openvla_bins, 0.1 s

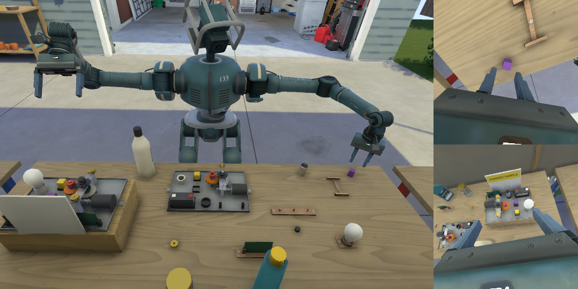R -496 -161 739, 6 99 -15, -100 4 -8, 110. L 603 73 1003, -3 80 61, -81 -37 45, 39. Base. Camera 743, 2 -79 -61

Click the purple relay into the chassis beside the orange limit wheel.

128 128 128 128 128 128 255 128 132 132 128 128 128 91 128 128 128
